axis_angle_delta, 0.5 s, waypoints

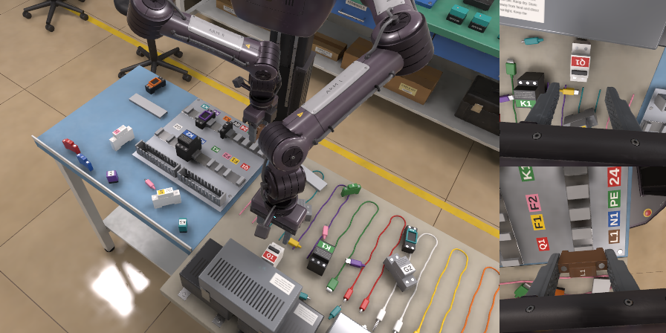R 263 38 905, 0 -1 -100, -98 21 0, 53. L 600 211 982, 0 0 -100, -14 -99 0, 56. Base. Camera 1043 303 1813, -57 -21 -80, -39 92 4

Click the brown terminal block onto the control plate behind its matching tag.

right position: 0.1 0.3 -1.9; rotation: 0.69 -0.40 0.61 0.4; gripper: 4.3
left position: 0.0 -0.3 0.1
